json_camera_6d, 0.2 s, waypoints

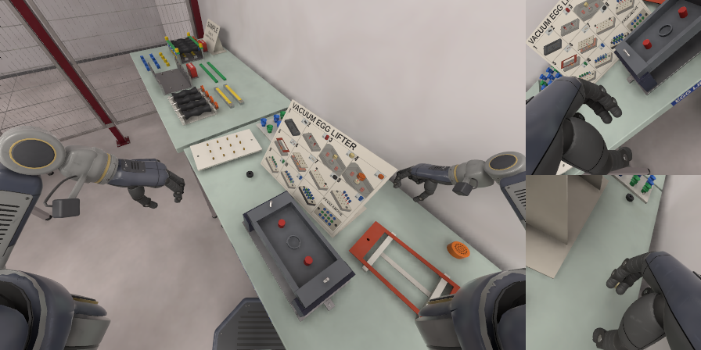R 484 54 668, -5 65 76, -52 -67 54, 52, tips 15 13 124, 24 80 126, 6 80 126, -10 40 66, -21 39 60. L -239 61 486, 0 61 79, -90 33 -26, 38, tips 15 -20 125, 24 -73 125, 6 -74 125, -10 -40 66, -21 -39 60. Base. Head 0 52. Camera 675, 0 -61 -79
{"right": {"position": [0.484, 0.054, 0.668], "rotation": [-0.855, 0.367, -0.367, -0.517, -0.666, 0.539], "gripper": 0.052, "thumb": [0.015, 0.013, 0.124], "index": [0.024, 0.080, 0.126], "middle": [0.006, 0.080, 0.126], "ring": [-0.010, 0.040, 0.066], "little": [-0.021, 0.039, 0.060]}, "left": {"position": [-0.239, 0.061, 0.486], "rotation": [0.426, 0.715, -0.555, -0.905, 0.335, -0.263], "gripper": 0.038, "thumb": [0.015, -0.020, 0.125], "index": [0.024, -0.073, 0.125], "middle": [0.006, -0.074, 0.125], "ring": [-0.010, -0.040, 0.066], "little": [-0.021, -0.039, 0.060]}, "base": [0.000, 0.000, 0.000], "head": [0.000, 0.909]}

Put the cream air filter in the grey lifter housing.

{"right": {"position": [0.487, 0.026, 0.716], "rotation": [-0.919, 0.297, -0.258, -0.393, -0.720, 0.572], "gripper": 0.052, "thumb": [0.015, 0.013, 0.124], "index": [0.024, 0.080, 0.126], "middle": [0.006, 0.081, 0.126], "ring": [-0.010, 0.040, 0.066], "little": [-0.021, 0.039, 0.060]}, "left": {"position": [-0.239, 0.061, 0.486], "rotation": [0.425, 0.714, -0.556, -0.905, 0.335, -0.262], "gripper": 0.039, "thumb": [0.015, -0.020, 0.125], "index": [0.024, -0.074, 0.125], "middle": [0.006, -0.073, 0.125], "ring": [-0.010, -0.040, 0.065], "little": [-0.022, -0.040, 0.059]}, "base": [0.000, 0.000, 0.000], "head": [-0.001, 0.907]}
